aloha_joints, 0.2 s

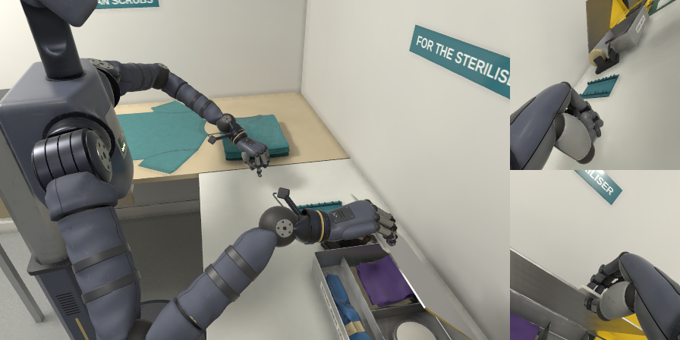R joints 9 45 -1 115 10 -44 37, 610 -387 1118, 68 -9 -72, 72 -9 69, 9, tips 15 35 124, 21 58 125, 4 58 125, -13 59 122, -28 61 109. L joints 63 58 -95 97 -46 12 111, 529 165 922, 21 -32 -93, -50 78 -38, 0, tips 22 -44 80, 18 -48 125, 6 -44 74, -10 -40 66, -22 -39 60. Torso joints 793. Base. Camera 236 -794 1611, 23 80 -56, 96 -28 -1
[1.094, 1.018, -1.662, 1.700, -0.811, 0.215, 1.937, 0.00, 0.022, -0.044, 0.080, 0.018, -0.048, 0.125, 0.006, -0.044, 0.074, -0.010, -0.040, 0.066, -0.022, -0.039, 0.060, 0.160, 0.789, -0.017, 2.009, 0.176, -0.765, 0.641, 0.09, 0.015, 0.035, 0.124, 0.021, 0.058, 0.125, 0.004, 0.058, 0.125, -0.013, 0.059, 0.122, -0.028, 0.061, 0.109, 0.793, 0.000, 0.000, 0.000]

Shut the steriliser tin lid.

[1.094, 1.018, -1.663, 1.700, -0.812, 0.214, 1.937, 0.00, 0.022, -0.044, 0.080, 0.017, -0.048, 0.125, 0.006, -0.044, 0.074, -0.010, -0.040, 0.066, -0.022, -0.039, 0.060, 0.016, 0.727, 0.050, 2.049, 0.077, -0.669, 0.659, 0.07, 0.015, 0.037, 0.124, 0.021, 0.058, 0.125, 0.004, 0.059, 0.125, -0.013, 0.059, 0.122, -0.027, 0.060, 0.109, 0.793, 0.000, 0.000, 0.000]
